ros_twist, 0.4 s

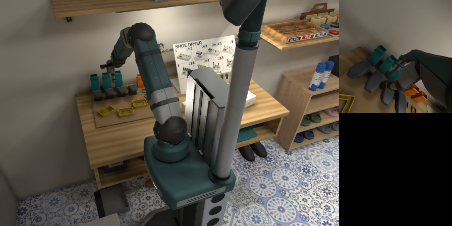R 145 -663 965, 7 -11 -99, 2 -99 11, 45, tips 15 17 124, 24 77 125, 7 77 125. Base. Camera 332 671 1751, -29 -73 -62, -93 36 1

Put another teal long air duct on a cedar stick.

twist: {linear: {x: -0.092, y: -0.186, z: 0.000}, angular: {x: -0.01, y: -0.01, z: -0.14}}
gripper: {position: 0.045}
thumb: {thumb_x: 0.000, thumb_y: 0.000, thumb_z: 0.000}
index: {index_x: 0.000, index_y: 0.000, index_z: 0.000}
middle: {middle_x: 0.000, middle_y: 0.000, middle_z: 0.000}
cmd_vel: {linear: {x: 0.000, y: 0.000}, angular: {z: 0.000}}
